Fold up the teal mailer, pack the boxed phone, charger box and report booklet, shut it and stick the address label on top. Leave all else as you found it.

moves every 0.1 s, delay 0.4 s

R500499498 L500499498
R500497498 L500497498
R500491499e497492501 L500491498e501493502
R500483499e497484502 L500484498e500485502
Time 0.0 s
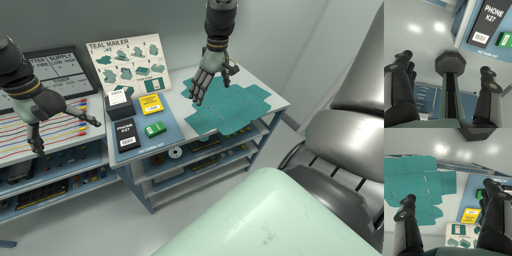C549 R517583366500600500418500442126t500425645i523574647m500574647r477574647e578493322 L412588321500600500582500558126t500576645i523426647m500426647r477426647e399500246 E465549

R500477498e497479501 L500477498e501480502
R500474497e497478500 L500474498e502479501
R500475498e497479500 L500476499e502480501
R499478499e497480501 L499479499e501481502
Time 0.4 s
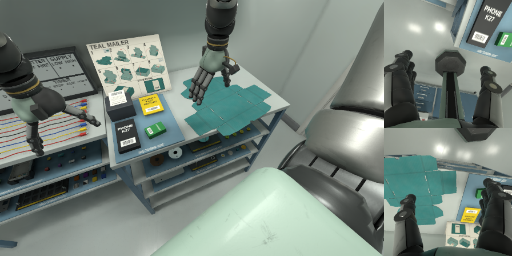C549 R518582366500600500418500442126t500425645i523574647m500574647r477574647e578493321 L412587321500600500582500558126t500576645i523426647m500426647r477426647e399500246 E465549

R500481499e497481502 L499482498e500482502
R500480499e497480502 L499481498e500481502
R500479498e498480502 L500479498e500481502
R500479497e498480502 L500479498e500481502
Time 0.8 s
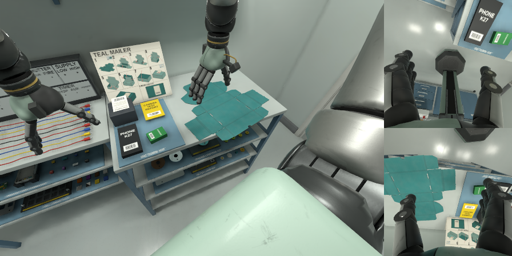C549 R517581366500600500418500442126t500425645i523574647m500574647r477574647e578493321 L412586321500600501582500558126t500576645i523426647m500426647r477426647e400500246 E465549

R500482498e498481503 L500483498e500482503
R500489498e497485504 L500489498e499487503
hold
R499499499
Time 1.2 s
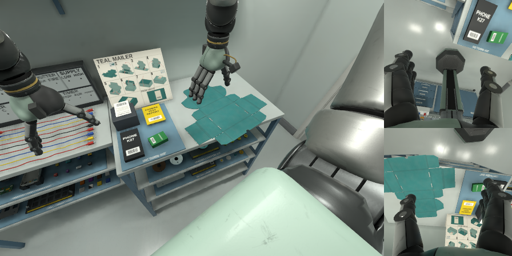C549 R518581366500600500418500442126t500425645i523574647m500574647r477574647e578493321 L412586321500600500582500558126t500576645i523426647m500426647r477426647e400500246 E465549

hold
hold
hold
B500499500
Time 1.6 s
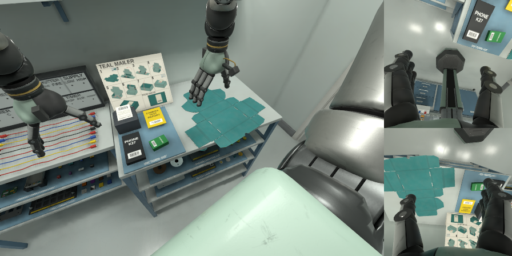C549 R518583365500600500418500442126t500425645i523574647m500574647r477574647e578493322 L412588321500600500582500558126t500576645i523426647m500426647r477426647e399500246 E465549

B500494499
B500486497
B500478495
B500471493
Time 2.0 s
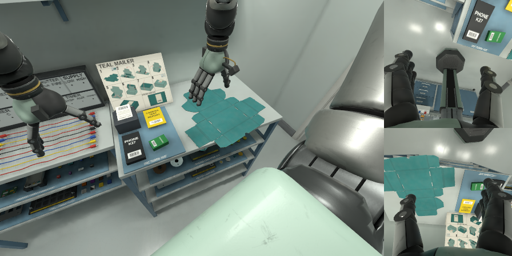C549 R517583366500600500418500442126t500425645i523574647m500574647r477574647e578493322 L412588321500600500582500558126t500576645i523426647m500426647r477426647e399500246 E465549

B500465492
B500458490
B500453489
B500449488
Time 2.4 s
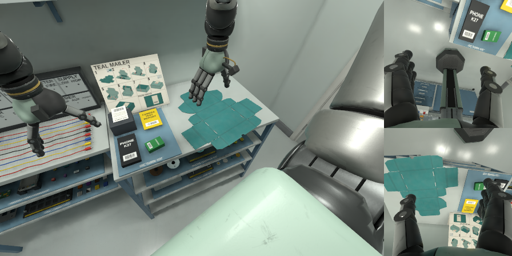C549 R518582366500600500418500442126t500425645i523574647m500574647r477574647e578493322 L412588321501600501582499558126t500576645i523426647m500426647r477426647e399500246 E465549

B500444487
B500440486
B500437486
L502499500 B500436485
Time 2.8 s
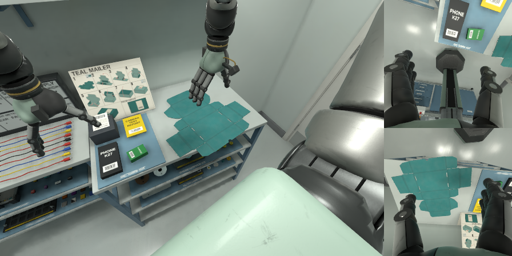C549 R518583366500600500418500442126t500425645i523574647m500574647r477574647e576493320 L412588321500600500582500558126t500576645i523426647m500426647r477426647e397500244 E465549

B499435485
B499435485
B500437486
B500438486
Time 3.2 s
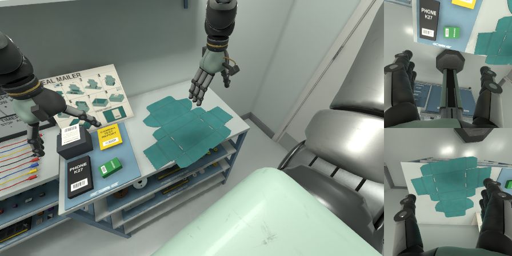C549 R518583366500600500418500442126t500425645i523574647m500574647r477574647e575493320 L412588321500600500582500558126t500576645i523426647m500426647r477426647e396500243 E465549

B500440486
B500444487
B500448488
B500453489
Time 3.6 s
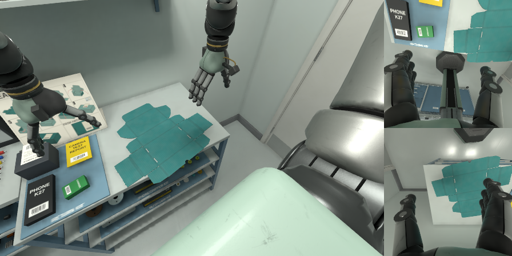C549 R517583365500600500418500442126t500425645i523574647m500574647r477574647e574493320 L412588321500600500582500558126t500576645i523426647m500426647r477426647e396500244 E465549

B500460490
B500466492
B500472494
B500480496
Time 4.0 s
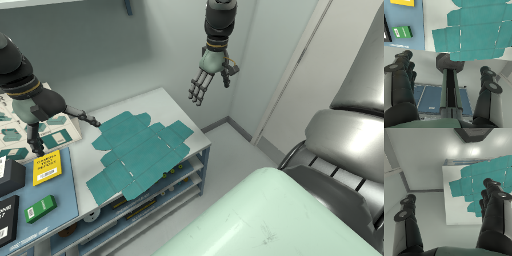C549 R517583365500600500418500442126t500425645i523574647m500574647r477574647e575492320 L412588320500600500582500558126t500576645i523426647m500426647r477426647e396500244 E465549

B500487497
hold
hold
hold
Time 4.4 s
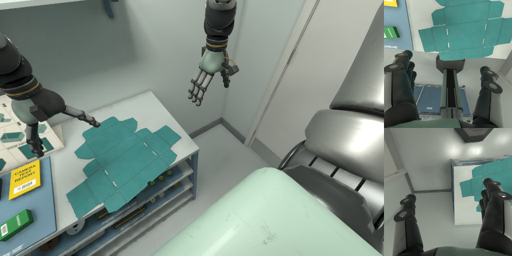C549 R517583365500600500418500442126t500425645i523574647m500574647r477574647e576492320 L411588320500600500582500558126t500576645i523426647m500426647r477426647e397500245 E465549

hold
hold
hold
E507501
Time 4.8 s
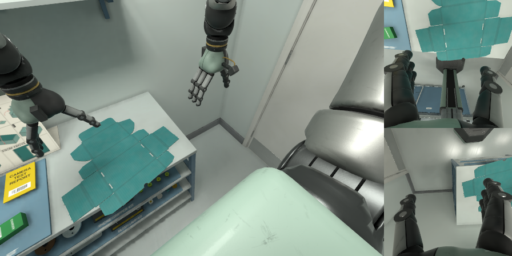C549 R517583365500600500418500442126t500425645i523574647m500574647r477574647e577492321 L411588320500600500582500558126t500576645i523426647m500426647r477426647e399500246 E465549

E529503
E562505
E592508
E607509
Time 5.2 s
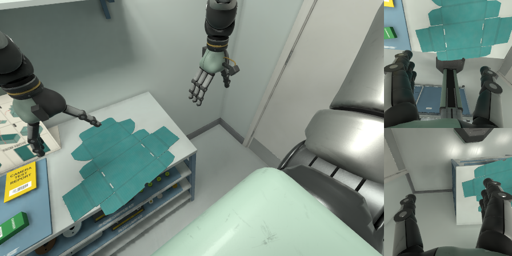C549 R518583366500600500418500442126t500425645i523574647m500574647r477574647e578493321 L412588321500600500582500557126t500576645i523426647m500426647r477426647e399500246 E465549

E603509
E580507
hold
hold
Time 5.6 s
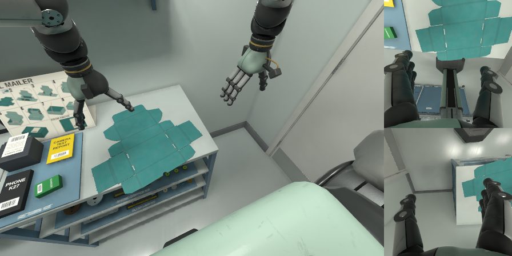C550 R553582356500600500406500466126t500425645i523574647m500574647r477574647e600492297 L440588342500600500594500533126t500576645i523426647m500426647r477426647e407499273 E480550

hold
hold
hold
hold
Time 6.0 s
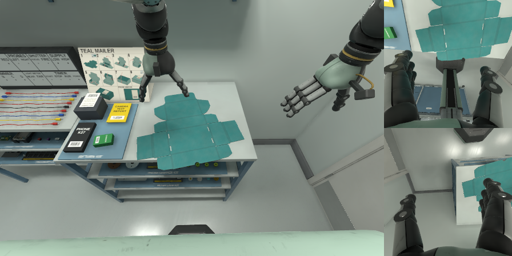C552 R591582333500600500400500499126t500425645i523574647m500574647r477574647e616492262 L479587356500600500600500501126t500576645i523426647m500426647r477426647e426499301 E499552

hold
Lt500501500i500499500m500499500r500499500
Lt500507496i500493497m500493497r500493497
Lt500516490i500483491m500483491r500483491
Lt500522484i500479488m500479488r500479488
Lt500522482i500481487m500481487r500481487
Li500485488m500485488r500485488
hold
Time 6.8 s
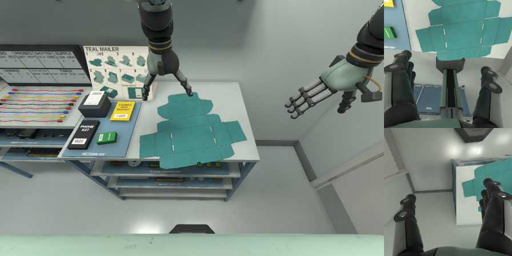C552 R592582331500600500400500500126t500425645i523574647m500574647r477574647e616491261 L480587356500600500600500500126t500578644i523423645m500423645r477423645e427499302 E500552

hold
Lt500502498i500498498m500498498r500498498
Rt500499499i500501499m500501499r500501499
Rt500493496i500508497m500508497r500508497
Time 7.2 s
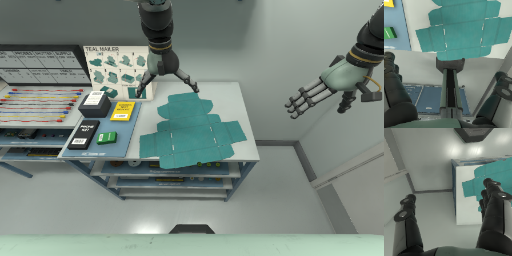C552 R592582331500600500400500500126t500425645i523574647m500574647r477574647e616491261 L480587356500600500600500500126t500599628i523401632m500401632r477401632e427499302 E500552

Rt500483489i500518490m500518490r500518490
Rt500476483i500524485m500524485r500524485
Rt500478483i500522485m500522485r500522485
hold
Ri500507494m500507494r500507494
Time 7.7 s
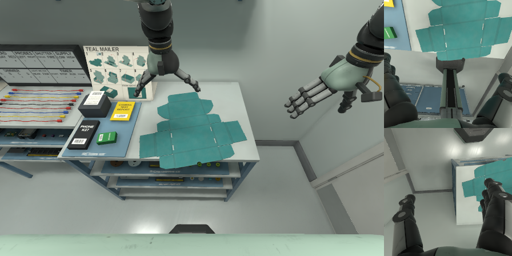C552 R592582331500600500400500500126t500422644i523577645m500577645r477577645e616491261 L480587356500600500600500500126t500602625i523399629m500399629r477399629e427499302 E500552

Rt500496496
hold
hold
L498500499500499500500
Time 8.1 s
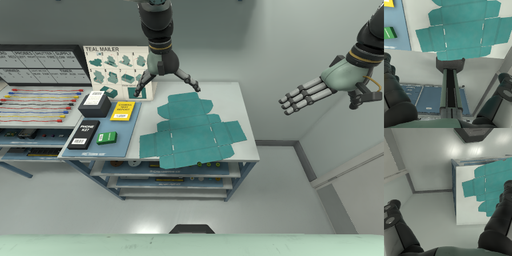C552 R592582331500600500400500500126t500400628i523601630m500601630r477601630e616491261 L480587356500600500600500500126t500602625i523399629m500399629r477399629e427499302 E500552

L498501500500496500500
L498502501500494499500
L499504502501491499500
L498505502501488499500
L498507503500485499500e501505504
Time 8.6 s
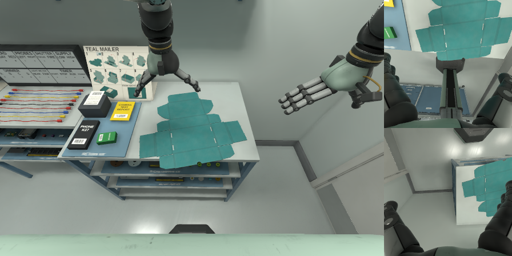C552 R592582331500600500400500500126t500398625i523601629m500601629r477601629e616491261 L480587356500600500600500500126t500602625i523399629m500399629r477399629e427499303 E500552

L498508504500483499500e501505504
L498509505500480498500e500507505
L498510506500477498500
L497511506500475498500
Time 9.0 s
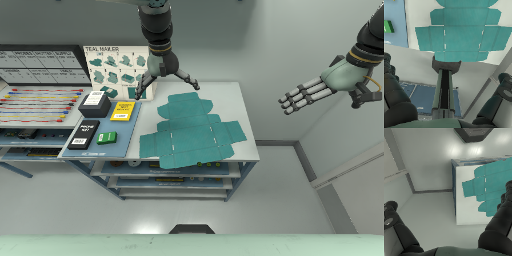C552 R592582331500600500400500500126t500398625i523601629m500601629r477601629e616491261 L480589357501600501599499514126t500602625i523399629m500399629r477399629e426501304 E500552

L497512507500473498500e497511507
L496514507500471498500e498510506
L496515507500470498500e497512506
L496516507500469498500e496514507
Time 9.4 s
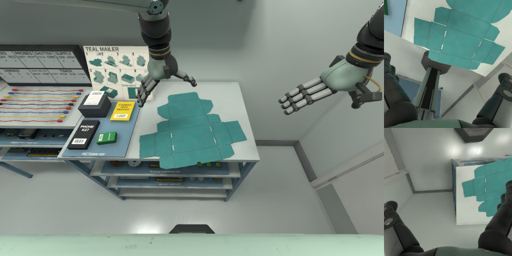C552 R592582331500600500400500500126t500398625i523601629m500601629r477601629e616492261 L480593360503600501590497543126t500602625i523399629m500399629r477399629e425503306 E500552

L496516508500466497500e497514507
L495517508499465497500e496515507
L494518508498464497500e496516507
L494518507499464497500e496516507
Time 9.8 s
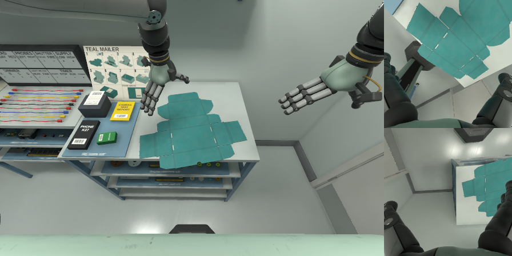C552 R592582331500600500400500500126t500398625i523601629m500601629r477601629e616492260 L479599364506600502564495577126t500602625i523399629m500399629r477399630e423508308 E500552

L494519507499464497500e496516506
L494519507498464497500e497516506
L493519506498464497500e497516506
L493519506498463497500e496516505
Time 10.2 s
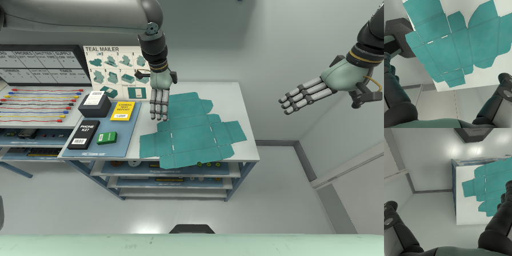C552 R592582331500600500400500500126t500398625i523601629m500601629r477601629e616492260 L477607368508600504516495599126t500602625i523399629m500399630r477399630e421514311 E500552

L493518506498464497500e496515504
L493519505498466496500e496515504
L493518504498468497500e497515504
L492517503498468497500e497515504
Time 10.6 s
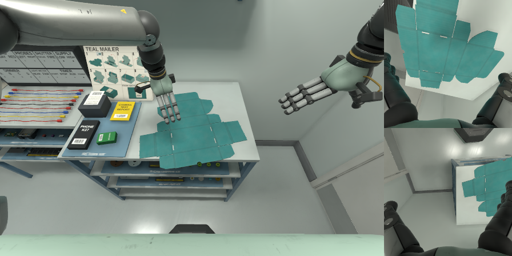C552 R592582331500600500400500500126t500398625i523601629m500601629r477601629e616492260 L475616371510599506462499592126t500602625i523399629m500399630r477399630e419521313 E500552

L492516503498470497500e497513503
L493515503498472497500e497512502
L493514502498474498500e498512502
L494512502499477498500e499510502
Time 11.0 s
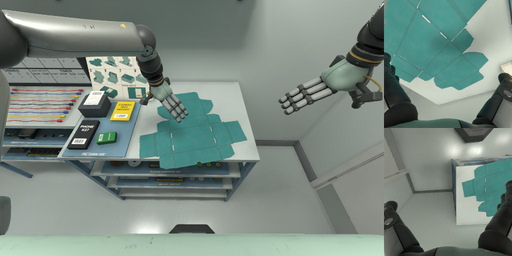C552 R592582331500600500400500500126t500398625i523601629m500601629r477601629e617491260 L472624374512599508420505560126t500602625i523399629m500399630r477399630e417527315 E500552

L494512501499479498500e499510502
L495510500499481498500e499510502
L496508500499484498500e500509502
L495507500499488499500e500506501
